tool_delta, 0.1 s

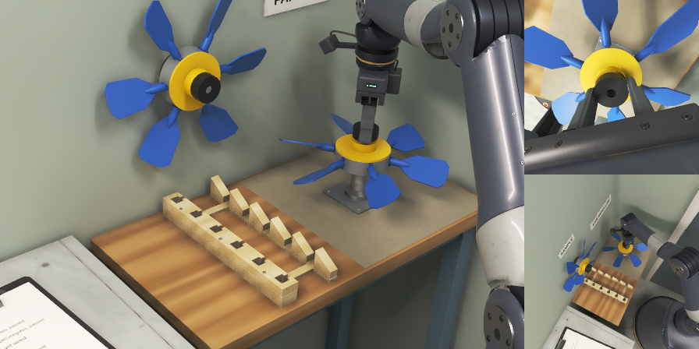R 214 695 1319, 0 100 0, 18 0 98, 43. Base. Camera 831, 3 52 86, 100 -5 0

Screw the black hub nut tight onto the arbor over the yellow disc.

R502501500500500555492
